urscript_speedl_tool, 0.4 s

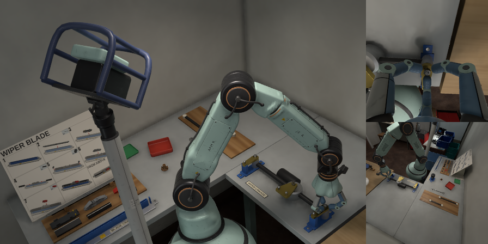R 335 1173 1015, 0 100 0, 15 0 -99, 21, tips 0 -19 133, 16 9 132, -16 9 132. Base. Camera 1227, -8 59 80, 99 13 0

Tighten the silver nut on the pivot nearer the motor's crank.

speedl(in_tool([0.000, 0.000, 0.000, 0.00, 0.01, -2.20]), a=5)
rq_move(217)
set_thumb([0.000, 0.000, 0.000])
set_index([0.000, 0.000, 0.000])
set_middle([0.000, 0.000, 0.000])
set_base([0.000, 0.000, 0.000])
